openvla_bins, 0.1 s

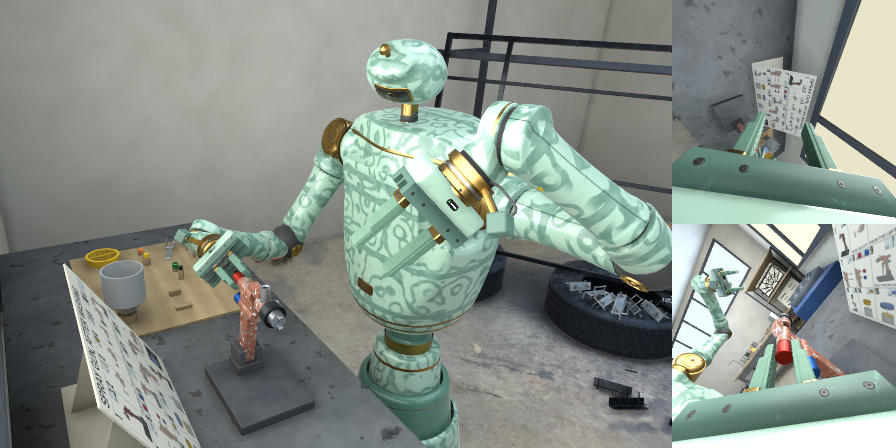R -191 105 1031, 52 34 -78, -67 73 -13, 22. L 51 34 650, -74 64 22, -65 -59 -47, 52. Base. Camera 708, 4 -93 -37

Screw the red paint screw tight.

128 128 128 148 141 98 0 128 128 128 128 128 128 120 128 128 128
